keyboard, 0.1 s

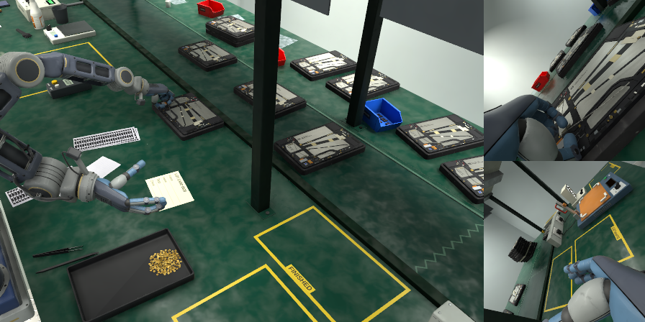R -196 608 695, 84 -5 54, 51 43 -75, 81, tips 13 -10 103, 18 89 104, 3 90 105, -11 90 102. L -282 826 1384, 22 96 17, -78 27 -57, 4, tips 14 -28 90, 15 -53 92, 6 -36 62, -8 -34 55. Camera 849, 0 62 79, 100 0 0

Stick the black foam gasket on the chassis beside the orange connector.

L> d1 r5 z3
